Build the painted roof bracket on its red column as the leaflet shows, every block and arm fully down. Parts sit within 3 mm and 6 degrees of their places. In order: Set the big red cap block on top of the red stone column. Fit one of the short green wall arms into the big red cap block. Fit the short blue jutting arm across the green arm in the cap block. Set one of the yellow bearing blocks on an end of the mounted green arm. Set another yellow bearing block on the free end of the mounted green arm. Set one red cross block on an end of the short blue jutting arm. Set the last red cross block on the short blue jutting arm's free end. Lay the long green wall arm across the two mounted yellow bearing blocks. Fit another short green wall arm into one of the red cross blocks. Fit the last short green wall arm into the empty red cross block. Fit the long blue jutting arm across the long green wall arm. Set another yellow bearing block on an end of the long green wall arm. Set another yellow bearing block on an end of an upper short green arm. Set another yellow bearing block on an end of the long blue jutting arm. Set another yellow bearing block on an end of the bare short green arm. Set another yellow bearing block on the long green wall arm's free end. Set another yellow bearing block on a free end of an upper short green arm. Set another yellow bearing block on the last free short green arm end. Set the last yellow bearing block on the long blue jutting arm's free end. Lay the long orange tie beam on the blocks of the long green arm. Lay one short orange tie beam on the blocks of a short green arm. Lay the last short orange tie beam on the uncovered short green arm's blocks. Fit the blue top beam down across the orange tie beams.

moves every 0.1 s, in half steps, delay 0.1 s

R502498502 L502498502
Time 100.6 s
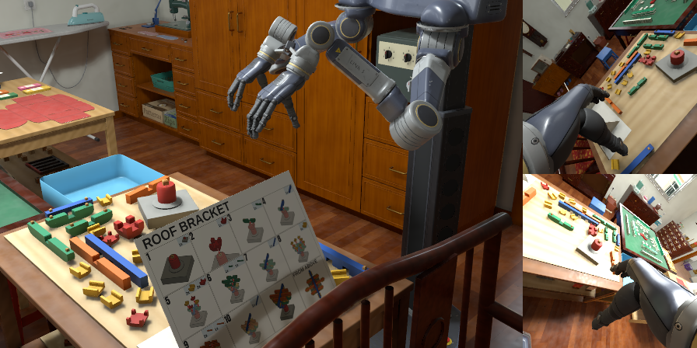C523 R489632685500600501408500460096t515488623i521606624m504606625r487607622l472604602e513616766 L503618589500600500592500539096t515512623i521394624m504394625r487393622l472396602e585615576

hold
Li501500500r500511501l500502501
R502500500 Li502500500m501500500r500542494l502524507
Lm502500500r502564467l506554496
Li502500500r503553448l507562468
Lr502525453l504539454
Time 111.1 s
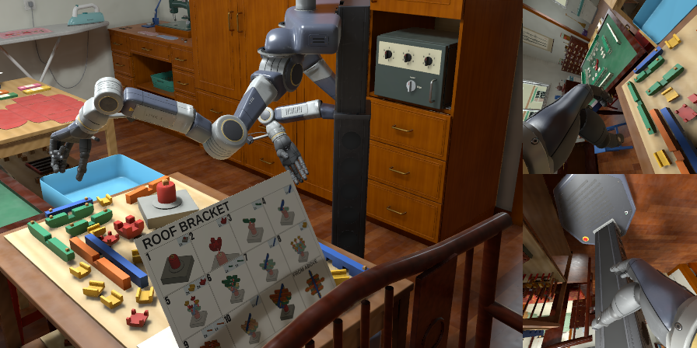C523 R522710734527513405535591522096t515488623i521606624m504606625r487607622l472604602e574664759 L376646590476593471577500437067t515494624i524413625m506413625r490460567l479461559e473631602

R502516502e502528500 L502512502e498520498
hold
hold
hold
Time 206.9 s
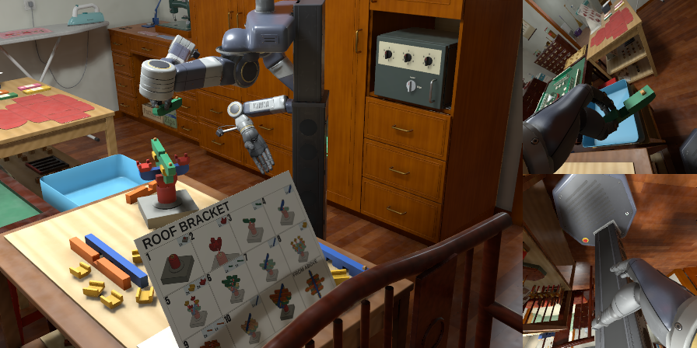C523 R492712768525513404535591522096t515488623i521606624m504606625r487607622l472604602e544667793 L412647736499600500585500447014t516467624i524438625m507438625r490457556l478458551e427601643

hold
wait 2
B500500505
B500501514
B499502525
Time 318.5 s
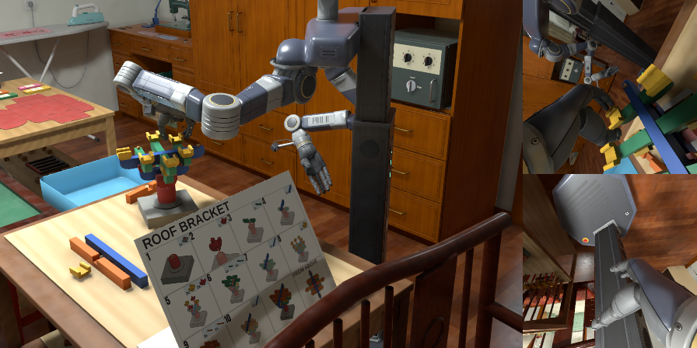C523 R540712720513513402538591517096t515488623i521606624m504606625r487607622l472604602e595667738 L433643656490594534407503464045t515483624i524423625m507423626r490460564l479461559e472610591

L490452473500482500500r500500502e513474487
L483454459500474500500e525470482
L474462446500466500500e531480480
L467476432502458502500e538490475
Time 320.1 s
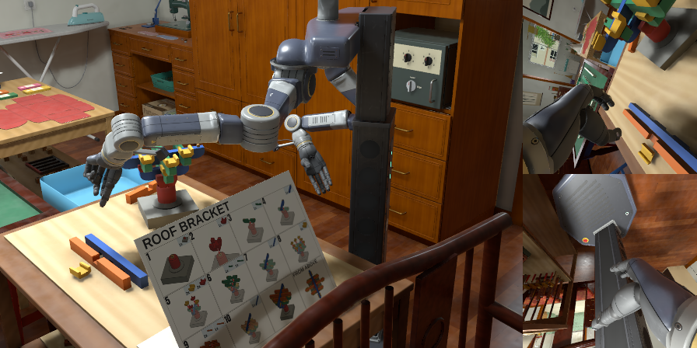C523 R540712720513513402538591517096t515488623i521606624m504606625r487607622l472604602e595667738 L393663578465592484546502411045t515483624i524423625m507423626r490460566l479461560e494617580

L459584429498452502500e479538517
L466578442498462502500e473534520
L473566456496470502500e471528518
L480550471496478502500e479520515
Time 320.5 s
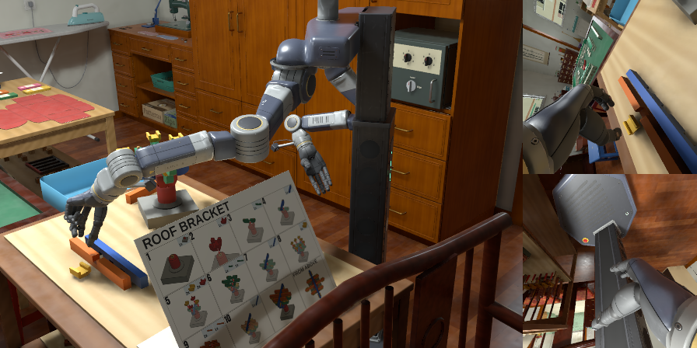C523 R540712720513513402538591517096t515488623i521606624m504606625r487607622l472604602e595667738 L386680563471592473571502430045t515483624i524423625m507423626r490460566l479461560e488624584

L489530483498486502500
L495516492498492502500
hold
hold
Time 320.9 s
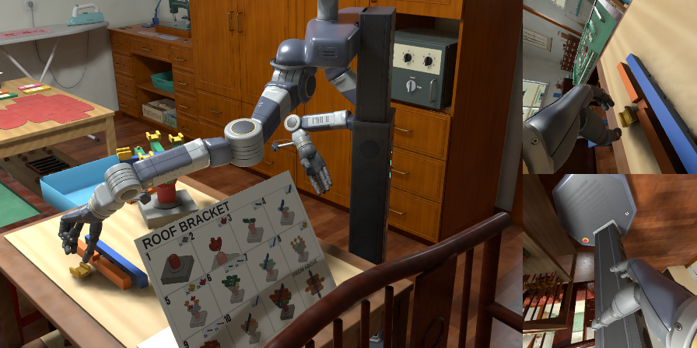C523 R540712720513513402538591517096t515488623i521606624m504606625r487607622l472604602e595667738 L384685560472591470576502435045t515483624i524423625m507423626r490460566l479461560e486626585

L502496502500500500500
hold
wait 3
L500496502
hold
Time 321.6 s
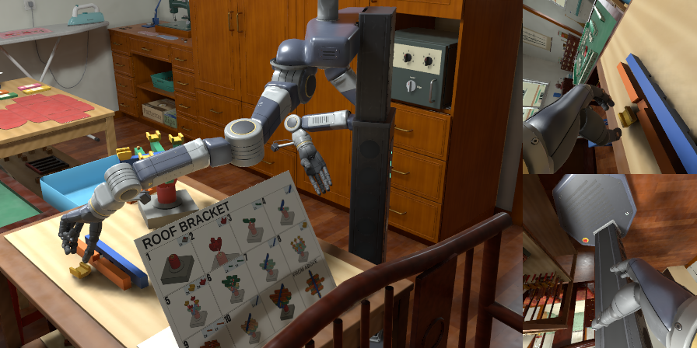C523 R540712720513513402538591517096t515488623i521606624m504606625r487607622l472604602e595667738 L384685560472591470576502435045t515483624i524423625m507423626r490460566l479461560e486626585

hold
L502498502
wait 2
Le498512504
Le499524508
Le497528510
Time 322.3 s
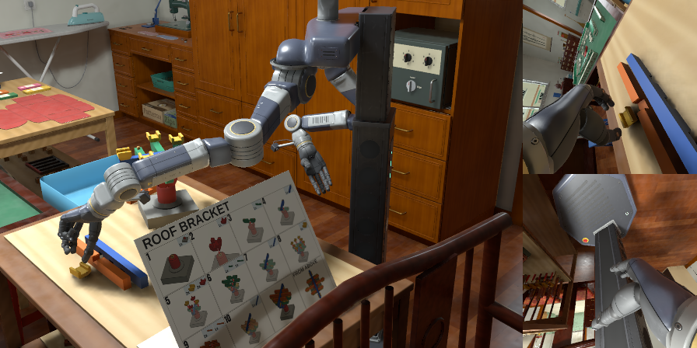C523 R540712720513513402538591517096t515488623i521606624m504606625r487607622l472604602e595667738 L383684560472591470576502435045t515483624i524423625m507423626r490460566l479461560e486628586

Le497526510
Le495526512
Le493526515
Le493524515
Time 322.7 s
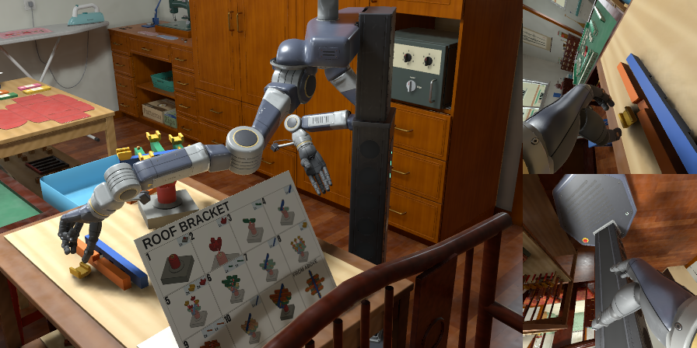C523 R540712720513513402538591517096t515488623i521606624m504606625r487607622l472604602e595667738 L383685560472591470576502435045t515483624i524423625m507423626r490460566l479461560e485634589

Le493520513
hold
hold
hold
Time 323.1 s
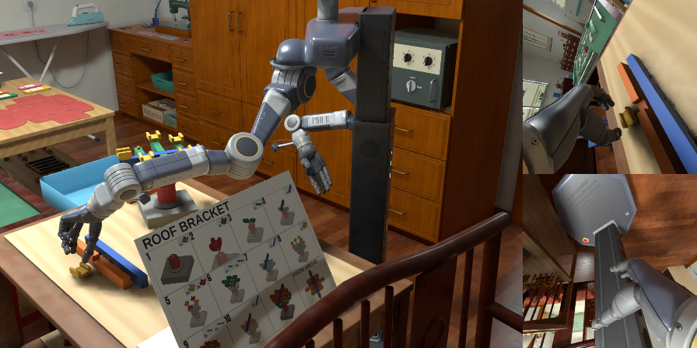C523 R540712720513513402538591517096t515488623i521606624m504606625r487607622l472604602e595667738 L384685560472591470576502435045t515483624i524423625m507423626r490460566l479461560e484637590

L504506502
L504516504
L502526502
L502532502
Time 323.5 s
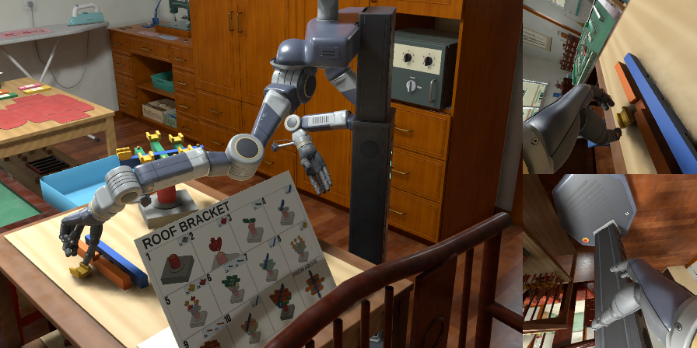C523 R540712720513513402538591517096t515488623i521606624m504606625r487607622l472604602e595667738 L384687561472591470576502435045t515483624i524423625m507423626r490460566l479461560e484638591

L504532502
L502526502
L502518502
L502514502
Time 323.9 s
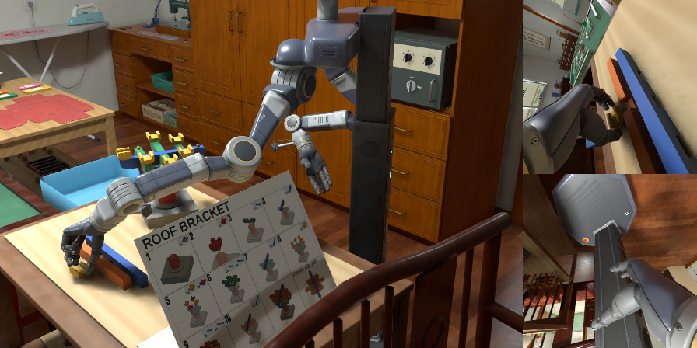C523 R540712720513513402538591517096t515488623i521606624m504606625r487607622l472604602e595667738 L384695561472591470576502435045t515483624i524423625m507423626r490460566l479461560e483640593

L502508502
L502502502
hold
L502498500
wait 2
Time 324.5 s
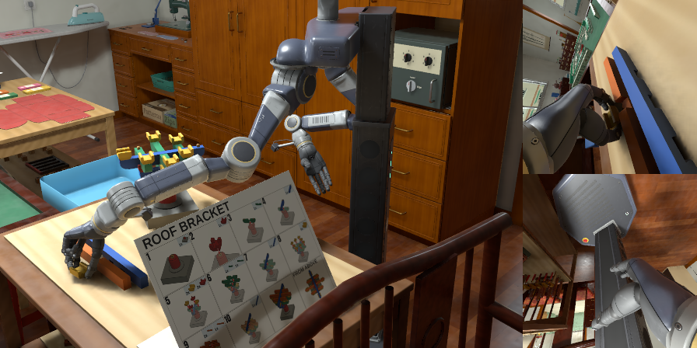C523 R540712720513513402538591517096t515488623i521606624m504606625r487607622l472604602e595667738 L384696561472591470576502435045t515483624i524423625m507423626r490460566l479461560e482640594

Lt500495500i500504500m500505500
Li500505500
Lt500495500i500505500m500506500
Lt500495500i500505500m500506500
Lt500496500i500505500m500506500
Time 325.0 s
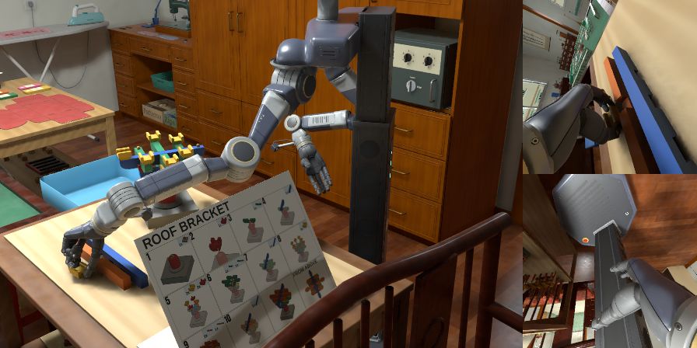C523 R540712720513513402538591517096t515488623i521606624m504606625r487607622l472604602e595667738 L384696561472591470576502435036t515479625i524427625m507429626r490460566l479461560e482640594

Lt500501500i500505500m500501500
Li500506500
Lt500495499i500502500m499504499
Lt501487498i499503499m499507498r500499498l500500498
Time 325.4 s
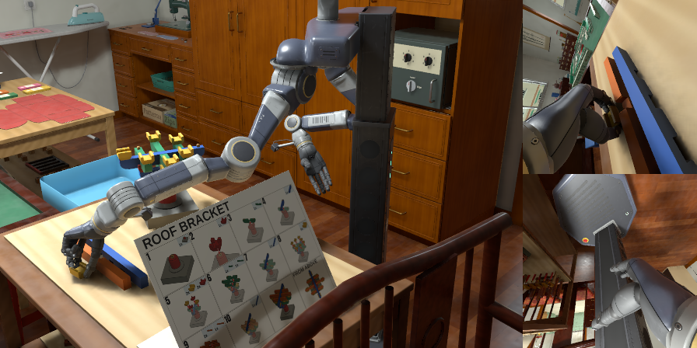C523 R540712720513513402538591517096t515488623i521606624m504606625r487607622l472604602e595667738 L384696561472591470576502435035t515480625i524431626m507430626r490460566l479461560e482640594

Lt501482496i499505498m499508497r500500497l501500497
Li499507498m500508497
L502492502r500500497l501499497
L502480502r500500497
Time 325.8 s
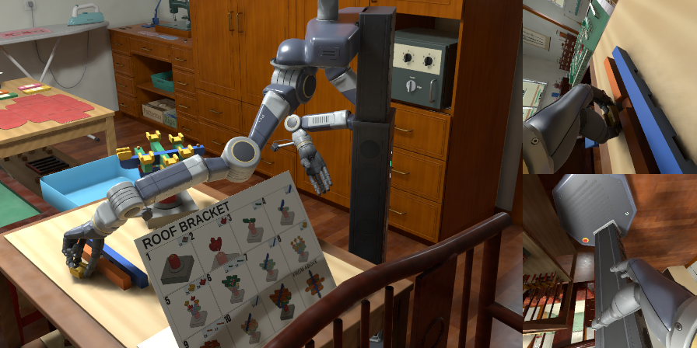C523 R540712720513513402538591517096t515488623i521606624m504606625r487607622l472604602e595667738 L384696560472591470576502435031t515477624i523430625m506432625r490460563l479461557e482640593

L504462506500502500500l500500498
L507446514i499509498r500500497l500500498
L510430525500504500500
L513418537500506500500r500499497l500499498e528484476
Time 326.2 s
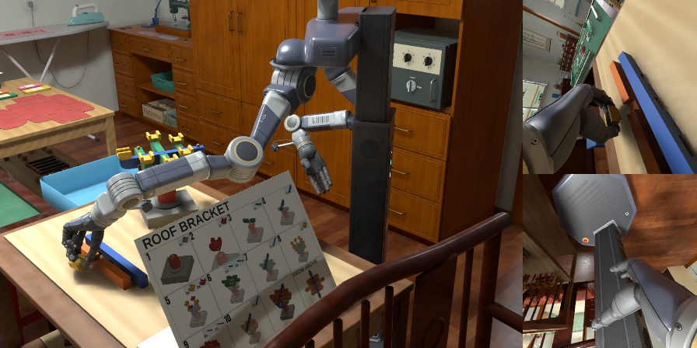C523 R540712720513513402538591517096t515488623i521606624m504606625r487607622l472604602e595667738 L384687562472591471575502434030t514476624i524430626m506433625r490460560l479460554e486639590

L515410551500508500500e530482476
L520410565500512500500e529482478
L525410578500514500500t502486497r499499498l500499498
L528410592500514500500
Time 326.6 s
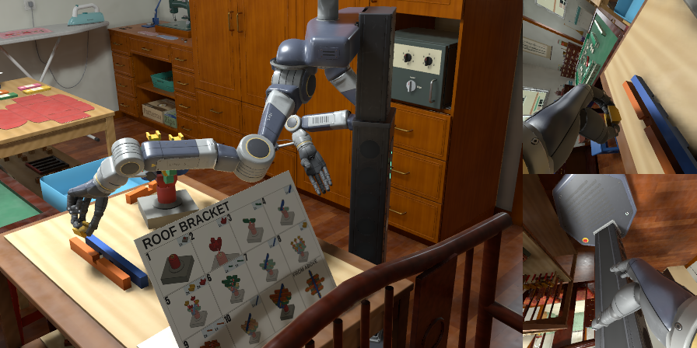C523 R540712720513513402538591517096t515488623i521606624m504606625r487607622l472604602e595667738 L388668575470591472570502429030t514476624i524430625m506433625r490459558l479459553e493636586

L531410606502516500500
L534410614502520500500e505478490
L536408620502520500500r500498499e497466488
L536410622500520498500e485464493
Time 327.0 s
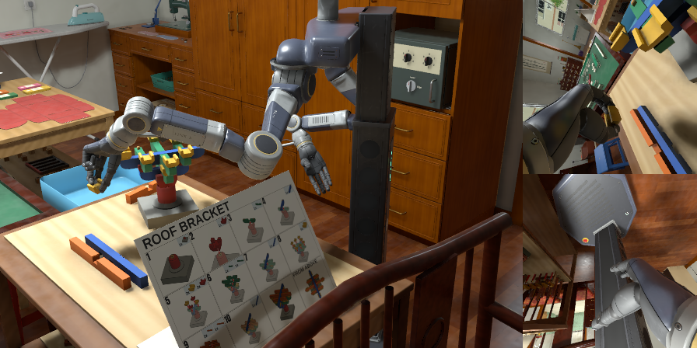C523 R540712720513513402538591517096t515488623i521606624m504606625r487607622l472604602e595667738 L394649598466591476560502420030t514476624i524430625m506433625r490458556l478458551e495631583

L536420622500522498500e478466497
L534430620502520500500e474470502
L532446612502518500500e470476506
L531464600502518500500e472480508
